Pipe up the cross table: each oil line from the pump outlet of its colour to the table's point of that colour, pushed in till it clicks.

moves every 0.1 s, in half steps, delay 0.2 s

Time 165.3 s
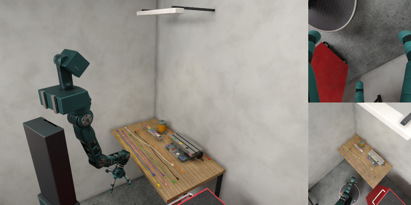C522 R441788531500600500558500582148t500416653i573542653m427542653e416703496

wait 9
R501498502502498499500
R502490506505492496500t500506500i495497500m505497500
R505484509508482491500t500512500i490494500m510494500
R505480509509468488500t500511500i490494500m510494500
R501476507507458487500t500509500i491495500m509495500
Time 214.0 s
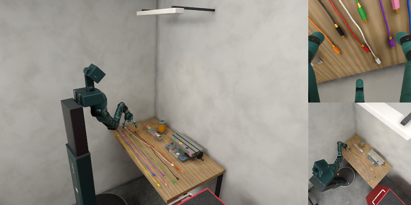C522 R441754704508599515410500543148t500417653i571541653m429541653e409721643

hold
R515478496501498494500t500502500i499500500m501500500
R531460488501496492500t500510500i495497500m506497500
R555466460496502488500t500513500i490494500m510494500
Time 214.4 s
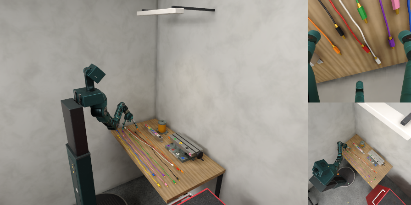C522 R442752704509598515410502543148t500416653i573542653m428542653e409721643

R574484429490508487500t500511500i491495500m510494500
R581498412487512487500t500507500i491495500m509495500
R580502404485512487500t500505500i491495500m509495500
R575502404485512487500t500504500i491495500m509495500
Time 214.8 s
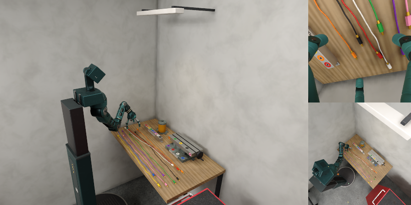C522 R457747691518598509412512546124t500431653i562536653m439535653e414724638

R572502403486514488500t500505500i491495500m509495500
R570502402484516490500t500507500i491495500m509495500
R570502402483514488500t500508500i491495500m510494500
R568504401483514488500t500508500i491495500m510494500
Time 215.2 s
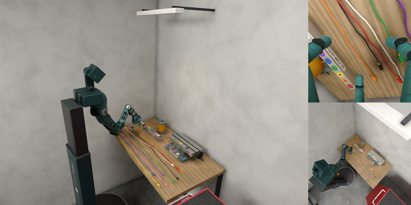C522 R473748670526596496418524553102t500437653i551529653m450529653e419729629

R566504400486514488500t500508500i490494500m510494500
R565504398486514488500t500508500i490494500m510494500
R565504398484514490500t500508500i490494500m511494500
R564502397484514490500t500510500i489494500m511494500
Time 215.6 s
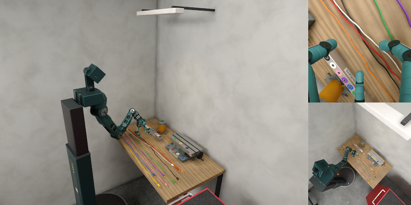C522 R487748648533593483426536557077t500448653i539523653m462522653e422732620

R562502398484514490500t500512500i489493500m511494500
R561502396486514488500t500512500i488493500m511494500
R561502396486514488500t500513499i488493499m511494499
R560500395484514490500t500513499i494497499m506497499
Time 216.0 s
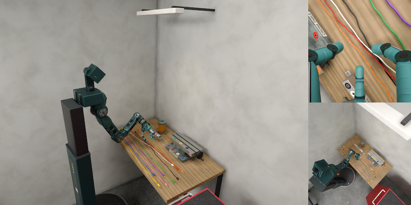C522 R501749626537588470436548560049t500461653i526515653m475514653e425734612

R557502394484512490500t500513500i495497500m504497500
R557502394486512488500i499500500m501500500
R554502394486512488500t500508497i485492494m514492494
R556502393486512488500t500502500i498499500m501499500
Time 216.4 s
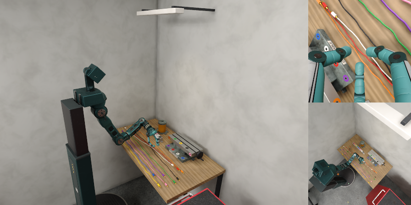C522 R514749603540581457445559560028t500476653i519511653m482511653e429735605

R553504393486510488500t500508497i491495496m509495496
R553504393487510490500t500519491i481489487m519489487
R552506391487510490500t500500501i501501501m498501501
R552508391487510490500t500493504i510506505m490506505
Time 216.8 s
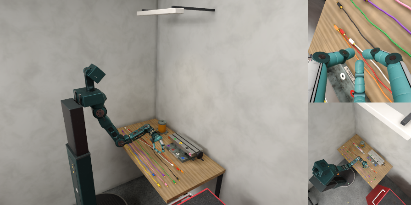C522 R526750579541573446455568558002t500488648i507504647m493504647e433735599

R550512392488510491500
R547524395491508492500
R543538403492506493500
R531544433
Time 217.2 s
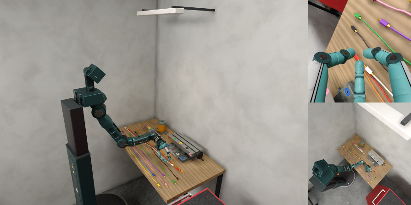C522 R536753555541566437463575555021t500481652i516509652m484509652e441732592

R519540465
R509524488
hold
hold
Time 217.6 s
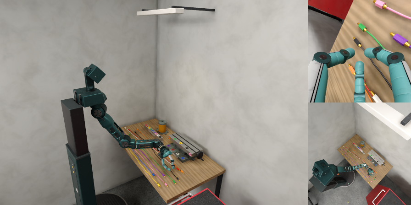C522 R541761545541564435465577554022t500481652i517510652m484509652e446729589

hold
hold
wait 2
R500500503
hold
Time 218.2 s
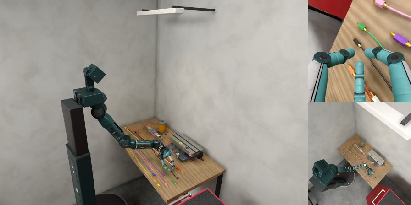C522 R541760546541564435465577554022t500481652i517510652m484509652e446729589

R501500502
hold
hold
B504500500
B517500500
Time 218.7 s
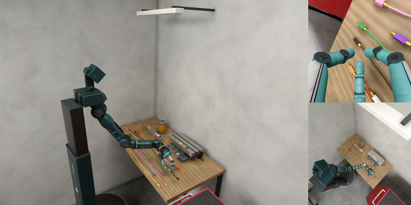C522 R541761546541564435465577554022t500481652i517510652m484509652e446729589

B533500500
B544500500
B546500500
B539500501
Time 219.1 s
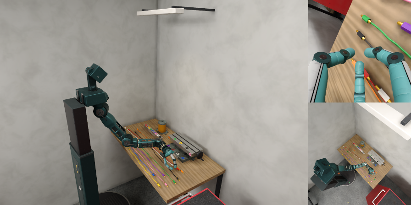C522 R550760553541564436465577554022t500481652i517510652m484509652e455729596

B524500501
hold
hold
hold
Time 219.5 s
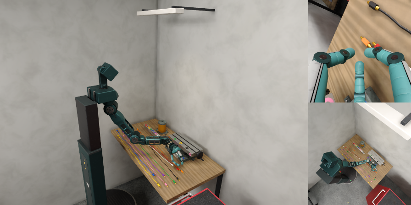C522 R560761562541564435464577553022t500481652i517510652m484510652e464729604

hold
hold
hold
hold
